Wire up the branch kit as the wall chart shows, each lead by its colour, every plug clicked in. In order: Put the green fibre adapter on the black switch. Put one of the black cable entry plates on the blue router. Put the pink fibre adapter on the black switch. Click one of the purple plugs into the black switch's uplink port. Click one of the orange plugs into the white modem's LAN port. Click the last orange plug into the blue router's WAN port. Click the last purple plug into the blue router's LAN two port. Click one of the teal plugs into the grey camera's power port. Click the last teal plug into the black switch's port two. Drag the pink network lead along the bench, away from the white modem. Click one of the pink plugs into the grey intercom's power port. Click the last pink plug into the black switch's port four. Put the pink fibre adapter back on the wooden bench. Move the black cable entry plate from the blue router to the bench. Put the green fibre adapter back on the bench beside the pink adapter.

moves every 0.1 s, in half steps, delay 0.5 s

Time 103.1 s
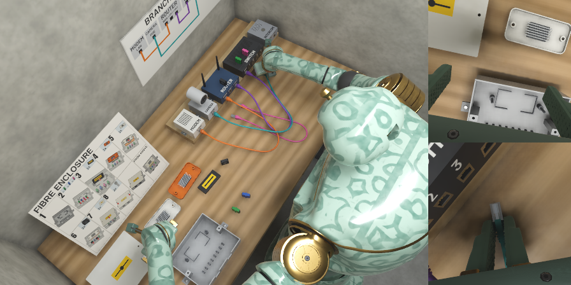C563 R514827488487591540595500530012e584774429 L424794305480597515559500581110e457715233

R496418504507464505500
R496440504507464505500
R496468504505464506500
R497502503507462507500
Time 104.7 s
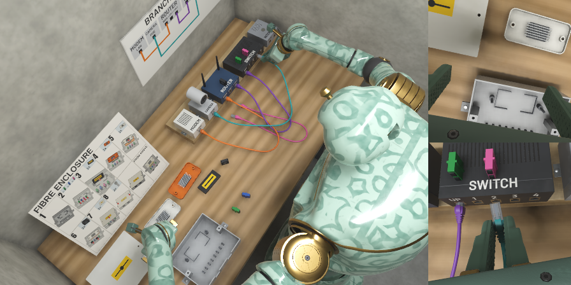C563 R513806489446580526543500590012e604767435 L424794305479597515559500581110e457714233

R492546494501498499500
R490538498
R488522505501500499500
R490508506
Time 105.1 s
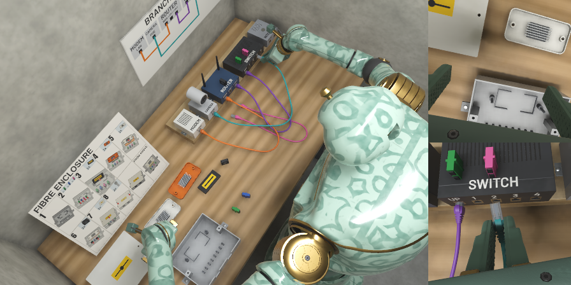C563 R513808489446580526543500590012e603767435 L424794305479597515559500581110e457714233

R494502505
R498500504
R500502503
R501502504
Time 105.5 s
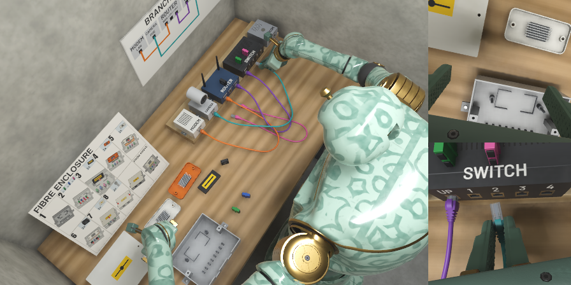C563 R510816488447581526542499591012e600770433 L424794305479597515559500581110e457714233

R501502504
R501502504
R500502503499502499500
R497498500494510490500
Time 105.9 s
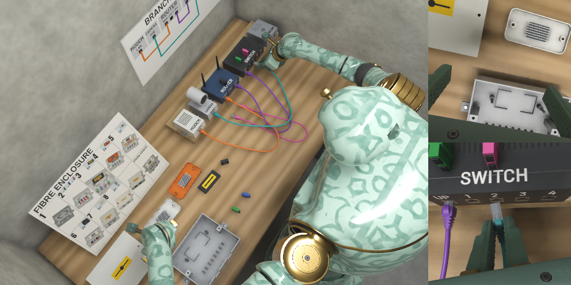C563 R509817489447581526542499591012e598770433 L424794305479597515559500581110e457714233

R496492496490518480500
R493490495487522477500
R492490497487522479500
R494492500492514488500
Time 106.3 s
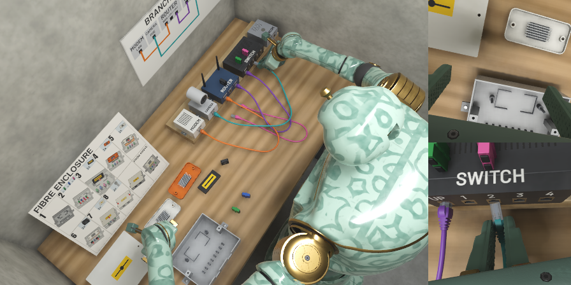C563 R509818490447581526542499591012e597770433 L424794305479597515559500581110e457714233

R496496501
hold
R496498501501498501500
hold
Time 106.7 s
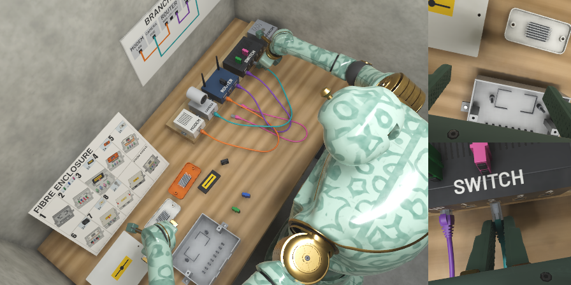C563 R508817490463590525554499584012e590769435 L424794305479597515559500581110e457714233

R494498503
R491498505
hold
hold
hold
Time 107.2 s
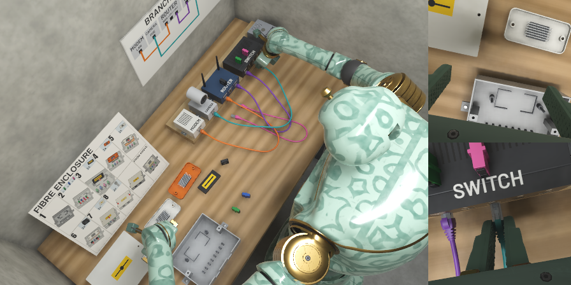C563 R508816489468592524557499582012e586768436 L424794305479597515559500581110e457714233

R504498496
R516496488
R522488486504494507500
R520476493508488512500
R514466501510482518500
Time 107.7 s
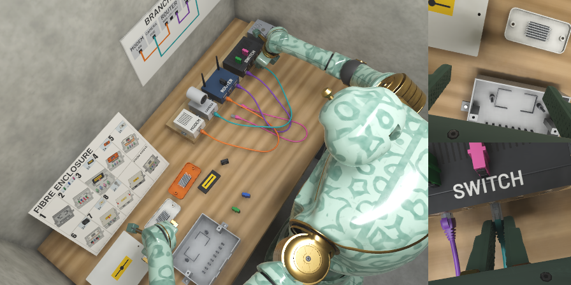C563 R508816489469592524557498582012e585767436 L424794305479597515559500581110e457714233

R505460509510480520500e544498498
R501466510510482518500
R501474507508488512500
R501486501504494507500
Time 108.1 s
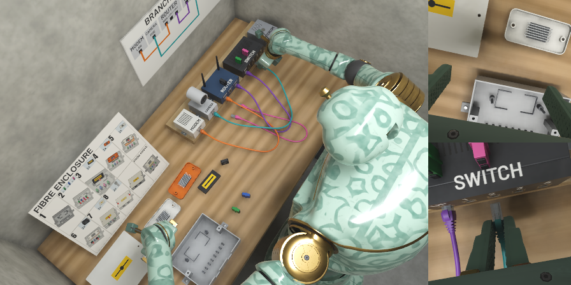C563 R510815488465590525556499583012e591768435 L424794305480597515559500581110e457714233

hold
R500500500
hold
R500502500
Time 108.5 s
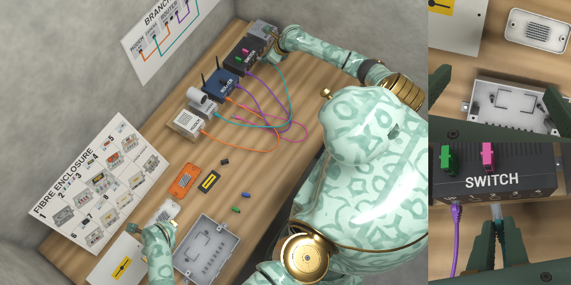C563 R512807489450583526545498589012e600768435 L424794305480597515559500581110e457714233

R499512499
R496526496501500501500
R493542495503500503500
R492548494
R489536499501500501500
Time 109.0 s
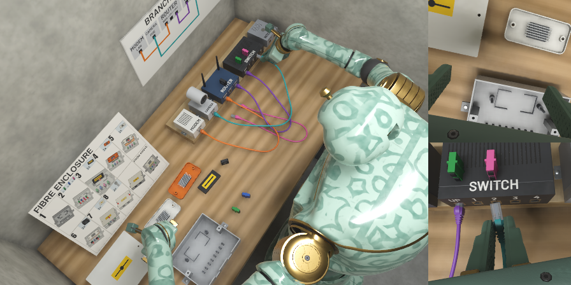C563 R512806489447581526542498591012e602768435 L424794305479597515559500581110e457714233

R487522504
R490510506
R494504505
R497500505
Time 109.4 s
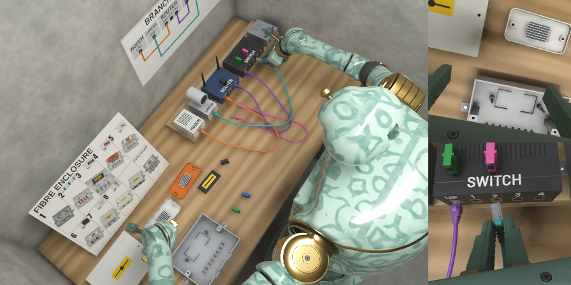C563 R511811489446580527542498591012e601770433 L424794305479597515559500581110e457714233

R498500504501500501500
R501500504
R501502504
R501502504
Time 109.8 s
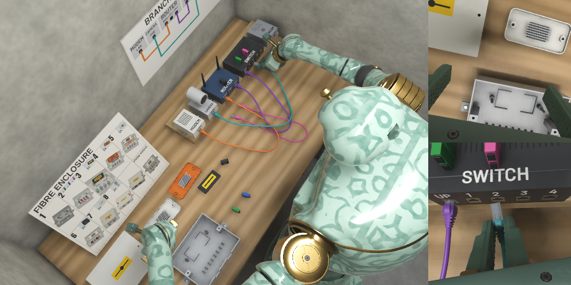C563 R509817489446580527542498591012e598772432 L424794305479597515559500581110e457714233

R500502503500502497500
R499500501495510488500
R496498498488518481500
R495494497484522476500
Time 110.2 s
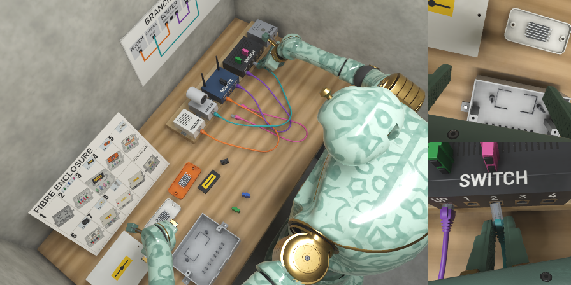C563 R508818490445579528542498591012e597772432 L424794305479597515559500581110e457714233

R495494497487522477500
R496496498492514485500
hold
R500498500
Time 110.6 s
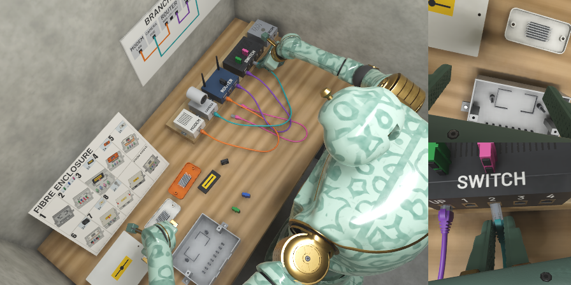C563 R508818490449581528545497589012e595771432 L424794305479597515559500581110e457714233

hold
hold
R497500503
R491500505
